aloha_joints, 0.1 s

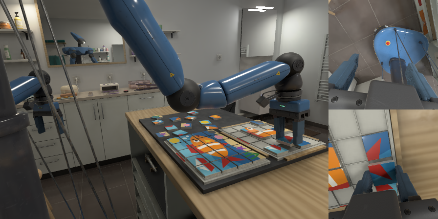R joints 69 23 85 -3 -103 -15, 255 -693 919, -2 -10 -99, -81 -58 7, 47. L joints 1 -32 140 0 -109 -1, 235 217 911, 0 0 -100, 0 -100 0, 94. Torso joints 733. Base. Camera -368 -460 1172, 93 25 -25, 25 -97 -6
[0.013, -0.550, 2.446, 0.004, -1.896, -0.013, 1.00, 1.197, 0.402, 1.488, -0.053, -1.802, -0.265, 0.50, 0.733, 0.000, 0.000, 0.000]

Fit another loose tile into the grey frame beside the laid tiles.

[0.013, -0.550, 2.446, 0.004, -1.896, -0.013, 1.00, 1.197, 0.400, 1.477, -0.052, -1.790, -0.266, 0.38, 0.733, 0.000, 0.000, 0.000]
